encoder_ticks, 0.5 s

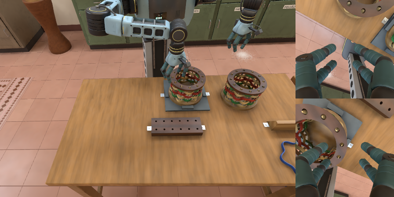R joints 101 27 -99 103 -82 83 -33, 434 -47 186, 0 0 -100, 30 -95 0, 60, tips 19 -39 131, 19 38 131, -19 38 131, -19 -38 131. L joints 108 90 -99 136 -83 96 -27, 331 313 212, 0 -1 -100, 29 -96 1, 32, tips 19 24 131, 19 -24 131, -19 -24 131, -19 24 131. Torso joints 724. Base. Camera 1014 -265 742, -64 9 -76, 20 98 -5
3192,2353,921,3217,1116,2998,1677,60,19,-39,131,19,38,131,-19,38,131,-19,-38,131,3282,3072,918,3593,1099,3140,1740,32,19,24,131,19,-24,131,-19,-24,131,-19,24,131,724,0,0,2048

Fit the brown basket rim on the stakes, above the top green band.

3243,2604,910,3324,1133,3045,1534,61,19,-39,131,19,38,131,-19,38,131,-19,-38,131,3282,3072,918,3593,1099,3141,1739,32,19,24,131,19,-24,131,-19,-25,130,-19,24,131,724,0,0,2048
